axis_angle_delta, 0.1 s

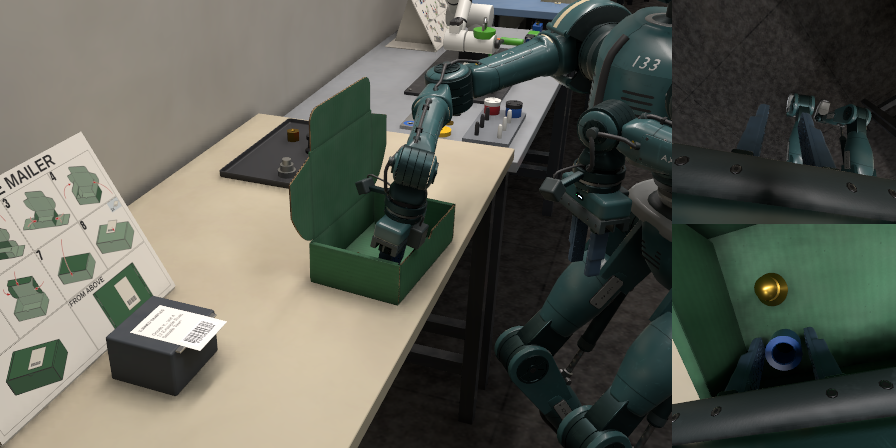R 550 34 20, 16 -13 -98, -69 -72 -2, 45. L 333 276 143, 1 0 -100, -1 -100 0, 34. Base. Camera 973 1184 752, -25 -85 -46, -96 28 -1

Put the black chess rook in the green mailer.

right position: 0.0 0.0 1.4; rotation: 0.26 -0.80 0.53 0.1; gripper: 5.0
left position: 0.0 0.0 0.0
base: 0.0 0.0 0.0
